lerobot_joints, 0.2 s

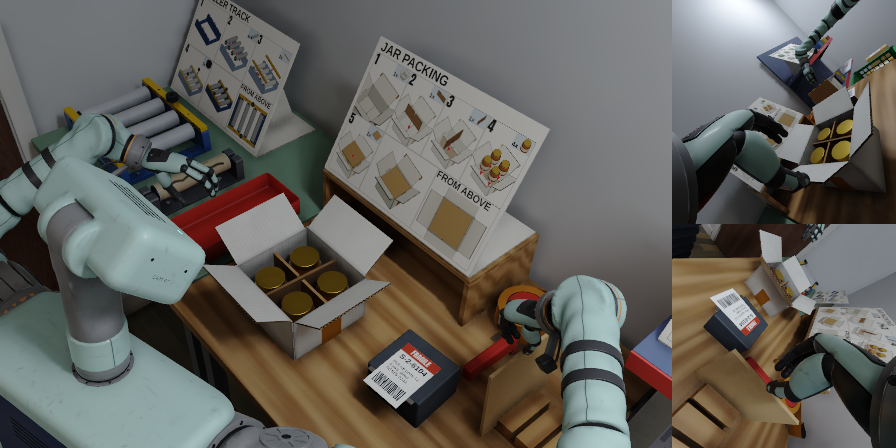R joints 67 88 -54 94 141 -74 -39, 512 -346 207, 15 -8 -98, 29 96 -4, 16, tips 13 25 105, 18 54 105, 3 53 105. L joints 22 69 4 109 140 -71 -24, 456 270 243, 21 -46 -86, -36 78 -50, 56, tips 13 -5 104, 18 -73 105, 4 -74 105. Torso joints 240. Base. Camera -212 -504 1084, 60 42 -68, 57 -82 0
{"right_j1.pos": 66.6, "right_j2.pos": 88.1, "right_j3.pos": -54.0, "right_j4.pos": 93.9, "right_j5.pos": 140.7, "right_j6.pos": -73.8, "right_j7.pos": -38.8, "right_grip.pos": 19, "right_thumb_x.pos": 13.1, "right_thumb_y.pos": 25.4, "right_thumb_z.pos": 104.7, "right_index_x.pos": 17.6, "right_index_y.pos": 53.8, "right_index_z.pos": 105.1, "right_middle_x.pos": 3.2, "right_middle_y.pos": 53.3, "right_middle_z.pos": 105.3, "left_j1.pos": 21.7, "left_j2.pos": 69.5, "left_j3.pos": 4.3, "left_j4.pos": 109.1, "left_j5.pos": 139.8, "left_j6.pos": -71.4, "left_j7.pos": -23.8, "left_grip.pos": 69, "left_thumb_x.pos": 12.6, "left_thumb_y.pos": -5.0, "left_thumb_z.pos": 104.1, "left_index_x.pos": 17.8, "left_index_y.pos": -73.3, "left_index_z.pos": 105.1, "left_middle_x.pos": 3.5, "left_middle_y.pos": -73.7, "left_middle_z.pos": 105.3, "t1.pos": 240.0, "forward.pos": 0.0, "left.pos": 0.0, "turn_left.pos": 0.0}

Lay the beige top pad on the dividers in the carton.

{"right_j1.pos": 65.2, "right_j2.pos": 87.8, "right_j3.pos": -54.0, "right_j4.pos": 94.1, "right_j5.pos": 139.8, "right_j6.pos": -72.3, "right_j7.pos": -39.7, "right_grip.pos": 20, "right_thumb_x.pos": 13.2, "right_thumb_y.pos": 25.2, "right_thumb_z.pos": 104.7, "right_index_x.pos": 17.8, "right_index_y.pos": 53.5, "right_index_z.pos": 105.8, "right_middle_x.pos": 3.2, "right_middle_y.pos": 53.6, "right_middle_z.pos": 105.9, "left_j1.pos": 21.7, "left_j2.pos": 69.5, "left_j3.pos": 4.3, "left_j4.pos": 109.1, "left_j5.pos": 139.7, "left_j6.pos": -71.4, "left_j7.pos": -23.8, "left_grip.pos": 70, "left_thumb_x.pos": 12.8, "left_thumb_y.pos": -4.8, "left_thumb_z.pos": 104.1, "left_index_x.pos": 17.8, "left_index_y.pos": -73.4, "left_index_z.pos": 104.9, "left_middle_x.pos": 3.5, "left_middle_y.pos": -74.0, "left_middle_z.pos": 105.3, "t1.pos": 240.0, "forward.pos": 0.0, "left.pos": 0.1, "turn_left.pos": 0.0}
